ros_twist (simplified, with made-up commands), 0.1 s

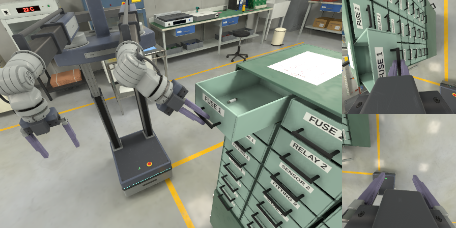R 730 -281 1210, 0 0 -100, 0 -100 0, 80. L 900 131 1283, 26 68 -69, 0 -71 -70, 9. Camera 1223 -93 1613, -73 29 -62, 42 90 -8

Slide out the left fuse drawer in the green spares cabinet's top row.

right_twist: {linear: {x: 0.000, y: 0.000, z: 0.000}, angular: {x: 0.00, y: 0.00, z: 0.00}}
right_gripper: {position: 0.080}
left_twist: {linear: {x: 0.004, y: -0.120, z: 0.000}, angular: {x: 0.00, y: 0.00, z: 0.00}}
left_gripper: {position: 0.000}
